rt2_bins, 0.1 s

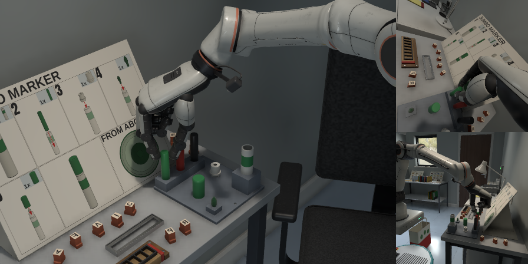R 702 1 98, 4 4 -100, 69 72 5, 4, tips 21 47 178, 23 83 179, 9 62 106, -14 57 94, -30 55 85. Camera -64 743 812, 57 -63 -53, -74 -67 -1

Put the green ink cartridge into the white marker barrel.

0 128 128 128 128 128 128 255 129 132 127 129 125 127 128 128 126 128 128 126 128 129 126
